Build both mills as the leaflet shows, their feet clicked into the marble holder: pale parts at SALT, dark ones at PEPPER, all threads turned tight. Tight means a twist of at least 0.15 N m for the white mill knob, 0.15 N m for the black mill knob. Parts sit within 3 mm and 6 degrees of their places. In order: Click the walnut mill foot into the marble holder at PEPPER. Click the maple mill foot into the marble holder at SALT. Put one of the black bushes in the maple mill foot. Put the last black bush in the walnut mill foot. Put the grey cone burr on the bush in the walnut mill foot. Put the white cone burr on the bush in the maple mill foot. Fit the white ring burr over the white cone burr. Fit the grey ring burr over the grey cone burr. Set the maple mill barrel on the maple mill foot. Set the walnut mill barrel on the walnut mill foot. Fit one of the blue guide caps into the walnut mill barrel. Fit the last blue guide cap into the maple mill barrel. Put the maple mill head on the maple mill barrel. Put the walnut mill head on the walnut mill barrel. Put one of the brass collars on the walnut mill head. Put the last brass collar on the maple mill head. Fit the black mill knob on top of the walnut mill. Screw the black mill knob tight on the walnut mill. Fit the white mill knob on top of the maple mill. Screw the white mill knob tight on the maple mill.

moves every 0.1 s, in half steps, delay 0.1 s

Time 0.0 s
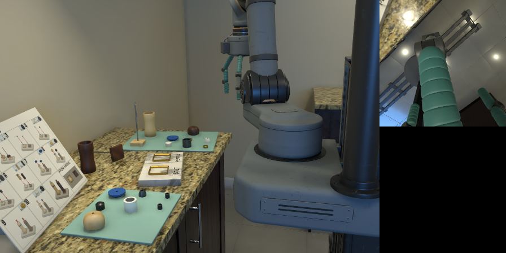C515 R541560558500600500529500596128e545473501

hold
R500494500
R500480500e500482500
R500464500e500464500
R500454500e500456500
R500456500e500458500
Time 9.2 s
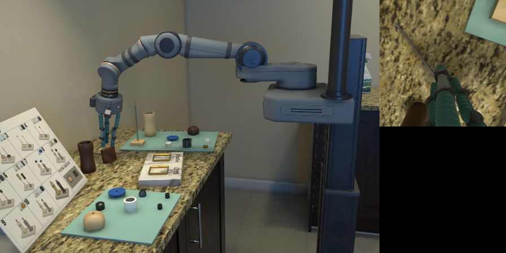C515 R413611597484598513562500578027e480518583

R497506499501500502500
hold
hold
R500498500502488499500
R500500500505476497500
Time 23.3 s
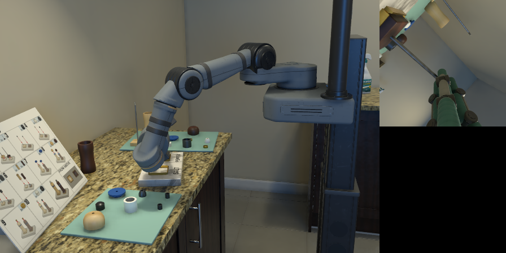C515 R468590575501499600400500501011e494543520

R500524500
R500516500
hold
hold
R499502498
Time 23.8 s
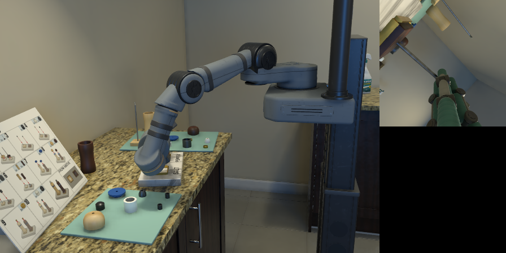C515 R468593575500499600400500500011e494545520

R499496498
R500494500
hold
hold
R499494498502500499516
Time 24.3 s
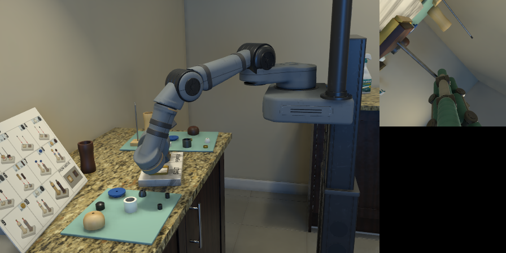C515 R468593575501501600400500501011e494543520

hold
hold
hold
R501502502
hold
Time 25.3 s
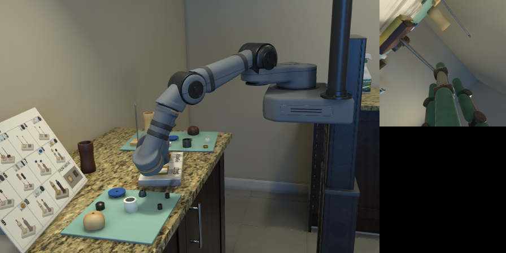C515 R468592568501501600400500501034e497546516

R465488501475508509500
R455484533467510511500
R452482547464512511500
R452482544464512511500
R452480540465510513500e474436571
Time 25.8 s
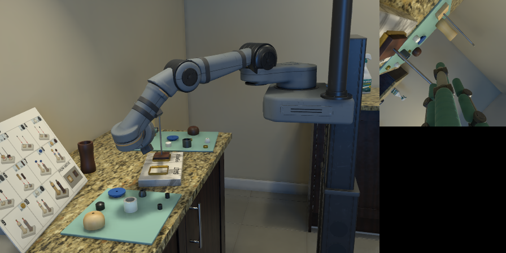C515 R458589569509525596401494510034e492534522

R450480541465510513500
R450482544464512514500
R452482544464512511500
R456482542464510511500
R459482543465510513500
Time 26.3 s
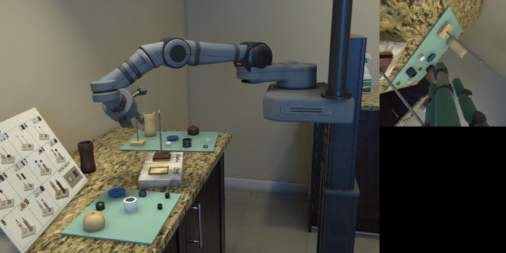C515 R445584580514556582404489524034e485520541

R463482547465512513500
R468482551465512513500
R475480561464510514500
R480478569464510514500
R491478579464512511500
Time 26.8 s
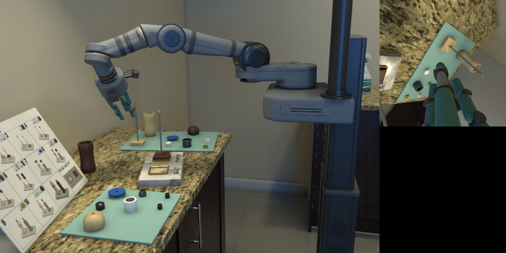C515 R436579593513581557408488538034e483509562

R499478584464512511500
R505480587465512513500
R508480587464512514500
R511478588464510514500
R510478586465510513500
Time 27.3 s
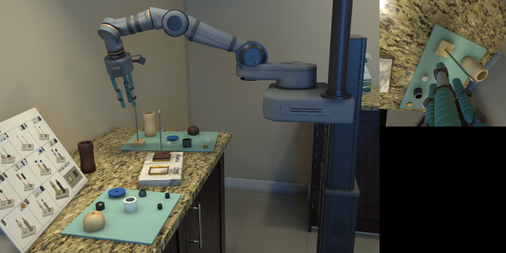C515 R436573615508596526414493551034e488499590

R507482574467510511500
R504490559470510509500
R501504539482506505500
R501518521
R500518504
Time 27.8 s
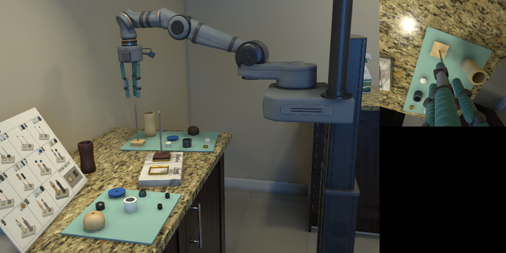C515 R437570634500600499419501559034e492505613

hold
hold
hold
R498528501
R500560500
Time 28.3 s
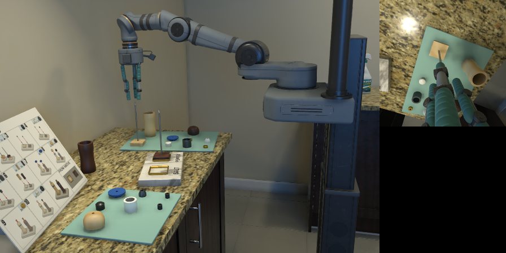C515 R438572634501600499419501559034e492505614

R500582500
R498590501501500502500
R498596501
R500596500
R500588500
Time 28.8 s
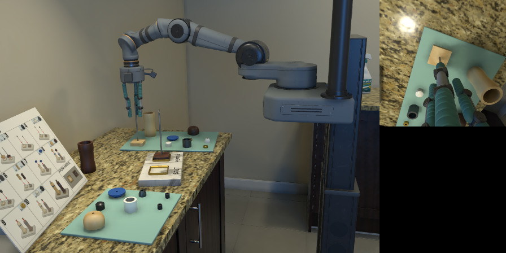C515 R438593634501600499419501559034e491507614

R500574500
R500552500
R500532500501500502466
R498516501
hold
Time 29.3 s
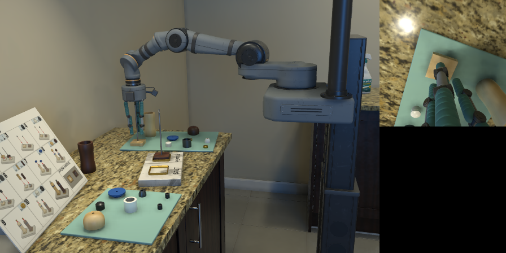C515 R438610634501600500419501559033e489515615

R498502501
R500500500
hold
hold
R502470489
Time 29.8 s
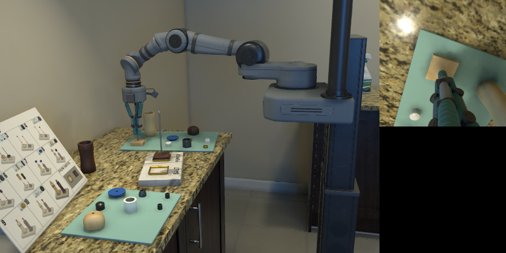C515 R438611634500600500419500559005e489516615

R506444472
R511448439500498500500
R519468407499494498500e510440453
R520480393501494497500
R521482394499496498500
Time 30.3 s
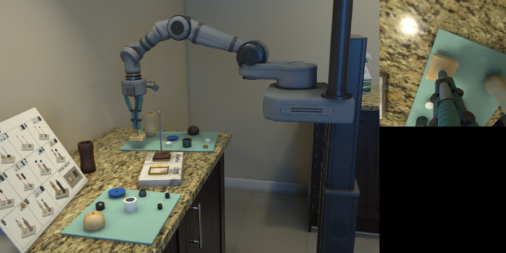C515 R440602622499600500418500558005e491502608

R522482393499494498500
R522482393499494498500
R522482393499494498500
R523486395499494498500
R529490396499494498500
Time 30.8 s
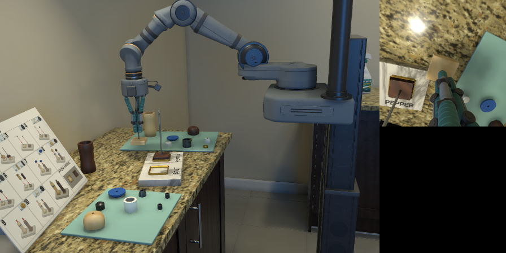C515 R446597593500600500415500553005e495490591

R535492399
R543496399500496500500
R549500402499496498500
R553504405499496498500
R553506407499496498500
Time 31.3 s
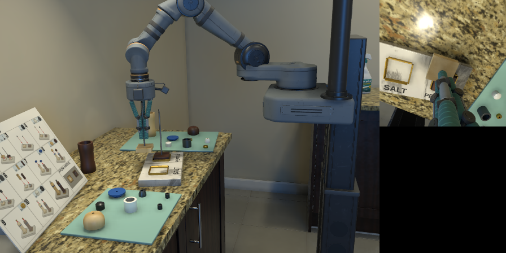C515 R456596566500600500413500550005e500483575

R550508414499496498500
R545510426499496498500
R529516453
R513522480
R502516496
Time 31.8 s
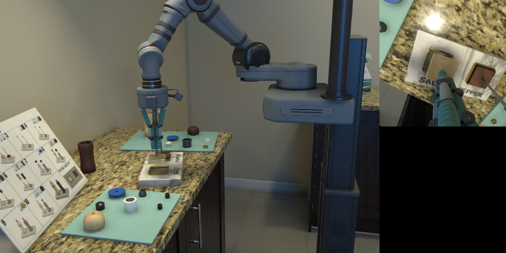C515 R468598546500600501412500547005e504481561

hold
hold
hold
R502516499
R501530497498500501500
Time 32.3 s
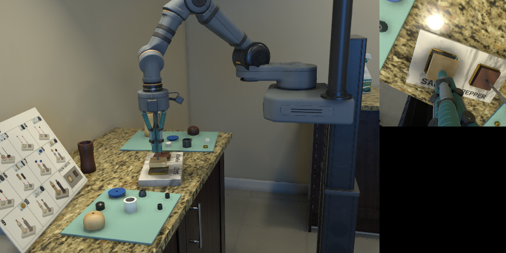C515 R469600545501600500412501547005e503482561

R499532498
R500528500
R501524502
R500522500
R500524500
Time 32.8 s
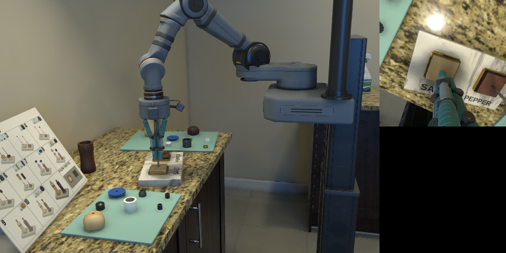C515 R469607545500600499412501547005e500486559

hold
hold
R500516500
R500508500
R500500500
R500496500
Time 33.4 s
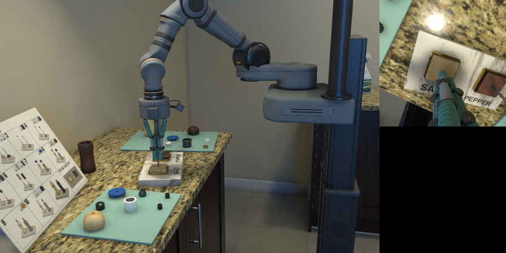C515 R469607545500600499412501547005e500486559

R500494500
hold
hold
R500494500500500500517
hold
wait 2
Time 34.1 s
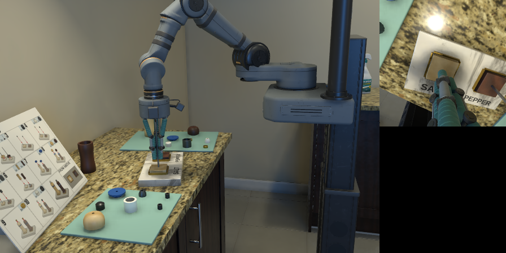C515 R469606545500600499412500547011e501485560

hold
hold
R500482500
R500450500
R500418500
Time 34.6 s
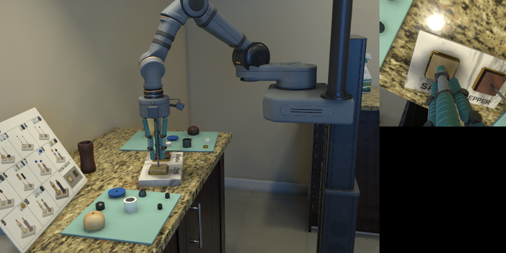C515 R469605545500600499412501547023e502484560

R502400499500500500503
R500392500
R500390500
R501400490501500497511
R502416470
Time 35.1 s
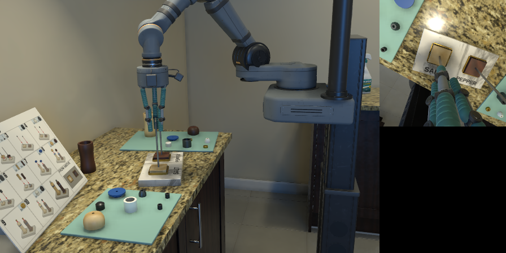C515 R469578545499600499412500547023e514471565

R505458445
R506512420
R506552406
R505564404
R508566412
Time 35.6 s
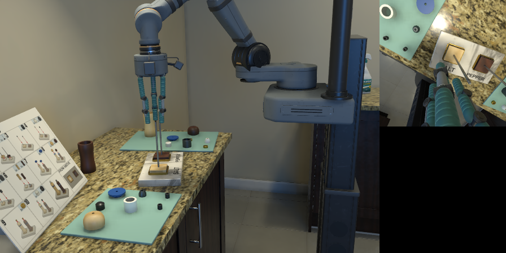C515 R470572529501600499412501547034e515472556

R510570415501500502500
R510574418
R508578419
R508578419
R508576419
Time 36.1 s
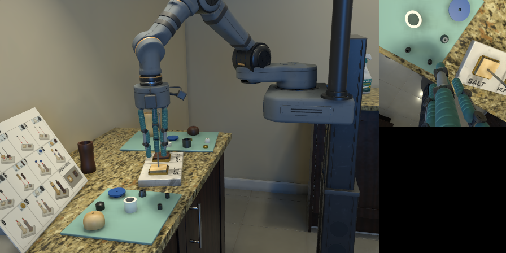C515 R472592506501600501412501547034e509483536

R508574424
R505572430
R503562448
R502546473
R500526493
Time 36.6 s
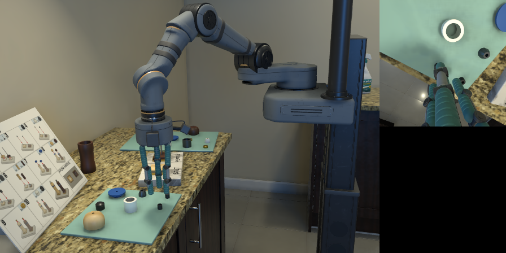C515 R475611488501600501412500547034e506499519

hold
hold
R499500498
hold
R499510498
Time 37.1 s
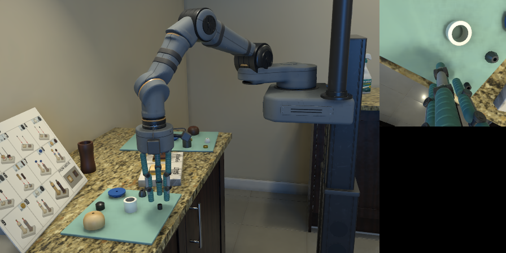C515 R475614487500600500412500547034e505501518

R500528500
R500536500
R500530500
R500518500500500500473
R500508500
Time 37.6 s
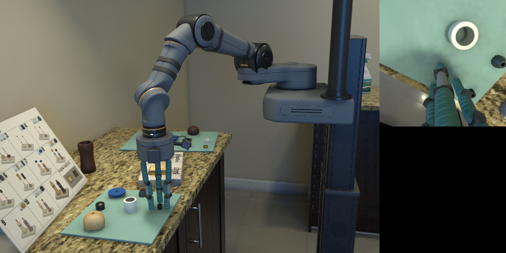C515 R475621487501600500412500547034e504506517

hold
hold
hold
hold
hold
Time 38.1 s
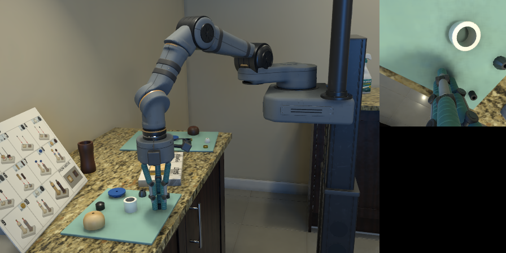C515 R474622487501600500412500547013e504507517

hold
R499470506
R500438514
R499422539
R499424562
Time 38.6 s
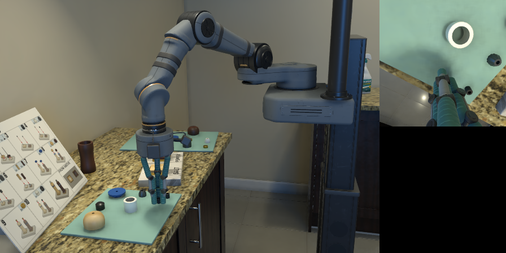C515 R474615488500600500412500547012e505501519

R497426573
R497428578
R497428578
R499428577
R499428577
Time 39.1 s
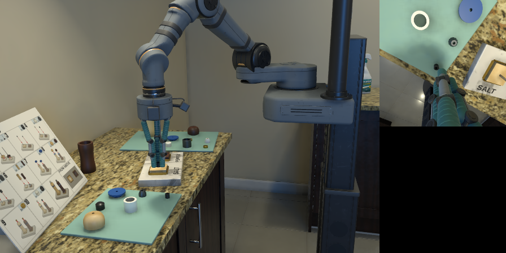C515 R473595506500600499412500547012e509484536

R497428578
R496428576
R497428578
R493428578
R490432577
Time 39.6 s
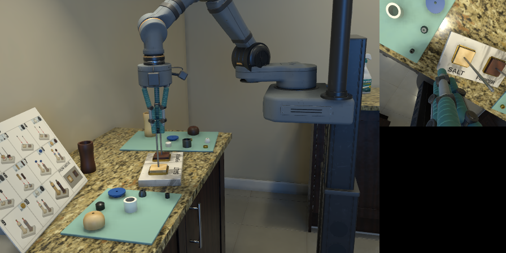C515 R473575527500600499412500547012e516471554

R484440572
R480452565
R485480543
R491508520
hold
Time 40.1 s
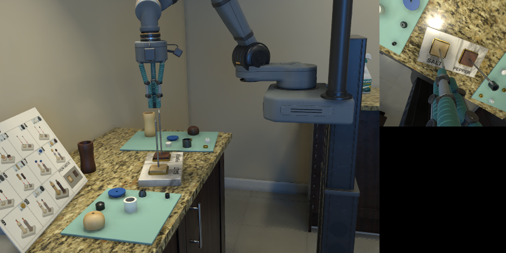C515 R469562544501600499412501547012e520467566

hold
R500500500
hold
hold
hold
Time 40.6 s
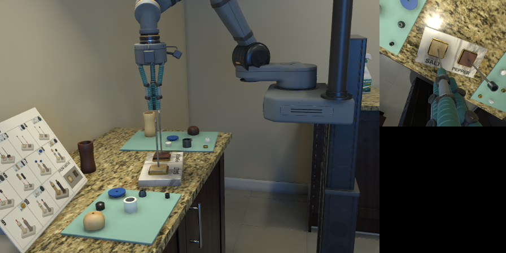C515 R469563545501600500412500547012e519468566

R500522500
R502540499
R500544500
R498540501
R500552500
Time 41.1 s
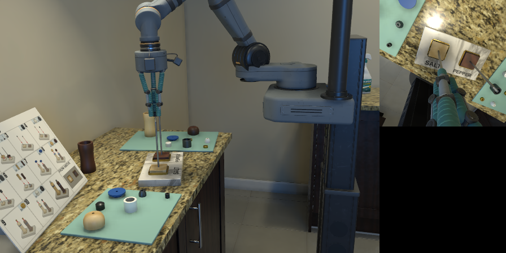C515 R469570545501600500412501547012e517469565

R500570500
R500592500
R500604500
R500602500
R500592500
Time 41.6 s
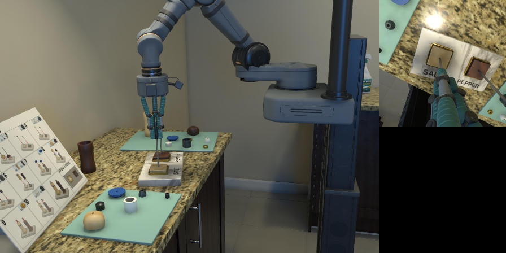C515 R469591545501600501412501547012e508477562

R500566500
R500540500
R500518500
hold
hold
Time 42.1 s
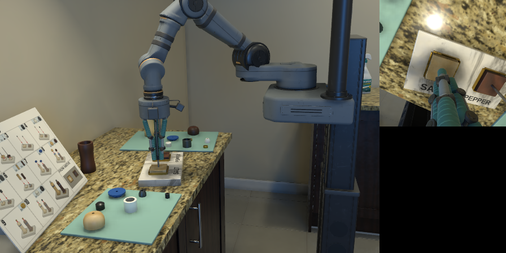C515 R469607545501600500412500547012e500485559

R500500500500498500512
hold
R500500500500500500500
hold
hold
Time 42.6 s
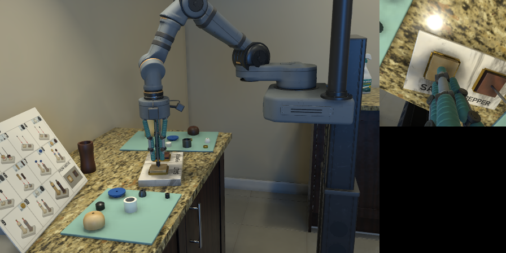C515 R469607545500600500412500547023e500485559

hold
R500494500500500500508
R500464500
R500430500
R500404500
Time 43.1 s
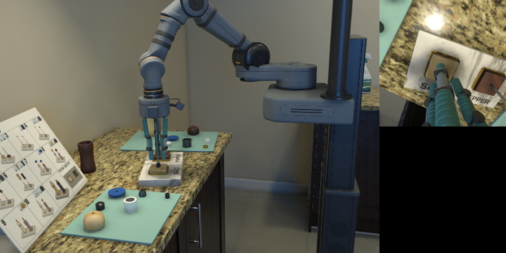C515 R469604545500600500412500547033e502483559

R501392502
R500388500
R501390497
R510406482501500497503
R521432463501500497503
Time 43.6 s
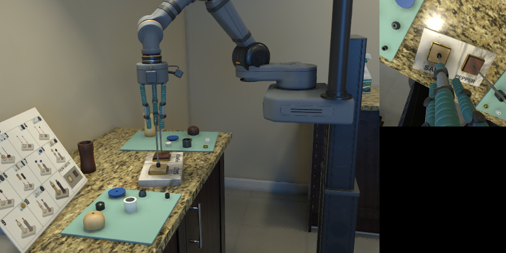C515 R469575545500600500412500547033e515470565

R531486440502500499503
R534540424502500499503
R528574421502500499503
R516586428500500500503
R509590433
